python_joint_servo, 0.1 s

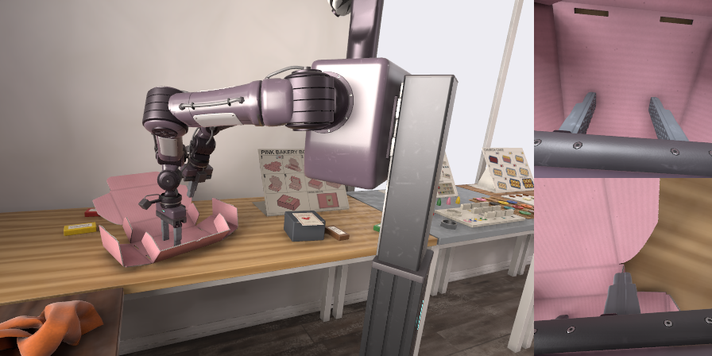R joints 92 -1 -114 57 -62 -4 -18, 642 1 919, 35 -3 -94, -19 -98 -4, 0. L joints 84 23 -115 68 -62 5 37, 551 165 815, 0 0 -100, 98 -19 0, 66. Torso joints 770. Base. Camera -202 769 1261, 53 -81 -23, -83 -56 6
right.servo_j([1.607, -0.010, -1.985, 0.990, -1.080, -0.069, -0.317])
right.gripper.move(0.000)
left.servo_j([1.464, 0.406, -2.016, 1.191, -1.075, 0.082, 0.641])
left.gripper.move(0.066)
torso.move(0.770)
base.move(0.000, 0.000, 0.000)

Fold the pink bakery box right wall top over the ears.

right.servo_j([1.557, -0.121, -2.044, 0.813, -1.073, -0.029, -0.362])
left.servo_j([1.453, 0.402, -2.021, 1.181, -1.066, 0.081, 0.637])
